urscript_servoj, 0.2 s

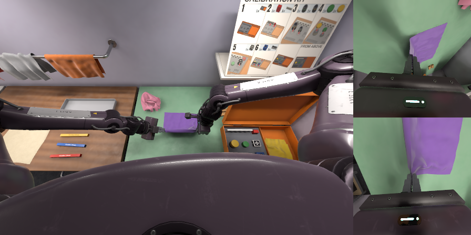R joints 91 45 -124 118 -54 -13 75, 357 -154 89, 1 10 -99, 99 -12 0, 2. L joints 85 47 -131 116 -13 -11 -154, 380 50 86, 17 -57 -80, 86 -30 40, 2. Torso joints 801. Base. Head -6 62. Camera 120 -7 713, 47 -5 -88, -10 -99 0
servoj([1.5885, 0.7821, -2.1645, 2.0655, -0.9374, -0.2292, 1.3017]) # right
rq_move(250) # right
servoj([1.4785, 0.8238, -2.2857, 2.0328, -0.2204, -0.1984, -2.6834]) # left
rq_move(251) # left
set_torso([0.801])
set_base([0.000, 0.000, 0.0000])
set_head([-0.1006, 1.0787])

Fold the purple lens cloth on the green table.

servoj([1.5409, 0.7830, -2.1852, 2.0872, -0.9057, -0.2937, 1.3025]) # right
rq_move(245) # right
servoj([1.4285, 0.8271, -2.3108, 2.0588, -0.1763, -0.2796, -2.7403]) # left
rq_move(255) # left
set_torso([0.799])
set_base([0.000, 0.000, 0.0001])
